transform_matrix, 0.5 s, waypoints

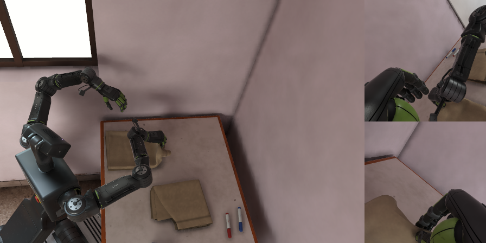R 648 -47 117, 31 -9 -95, 87 -37 32, 1, tips 15 38 124, 22 53 127, 5 55 126, -12 48 120, -28 49 110. L 460 116 378, 16 -30 -94, -46 82 -33, 55, tips 15 -12 125, 21 -81 126, 4 -82 125, -12 -82 122, -28 -84 109. Base. Camera -119 -854 1673, 48 42 -77, 76 -64 13
right matrix: 0.376 0.873 0.311 0.648 0.926 -0.368 -0.087 -0.047 0.039 0.320 -0.947 0.117; gripper: 0.001; thumb: 0.015 0.038 0.124; index: 0.022 0.053 0.127; middle: 0.005 0.055 0.126; ring: -0.012 0.048 0.120; little: -0.028 0.049 0.110
left matrix: -0.875 -0.459 0.157 0.460 -0.485 0.823 -0.295 0.116 0.006 -0.334 -0.942 0.378; gripper: 0.055; thumb: 0.015 -0.012 0.125; index: 0.021 -0.081 0.126; middle: 0.004 -0.082 0.125; ring: -0.012 -0.082 0.122; little: -0.028 -0.084 0.109
base: 0.000 0.000 0.000

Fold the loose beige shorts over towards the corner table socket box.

right matrix: 0.376 0.873 0.310 0.646 0.926 -0.365 -0.096 -0.047 0.029 0.323 -0.946 0.120; gripper: 0.000; thumb: 0.020 0.075 0.104; index: 0.018 0.027 0.113; middle: 0.005 0.043 0.119; ring: -0.012 0.047 0.119
left matrix: -0.875 -0.456 0.165 0.460 -0.485 0.820 -0.304 0.115 0.004 -0.346 -0.938 0.381; thumb: 0.015 -0.011 0.125; middle: 0.004 -0.081 0.125; little: -0.027 -0.084 0.109
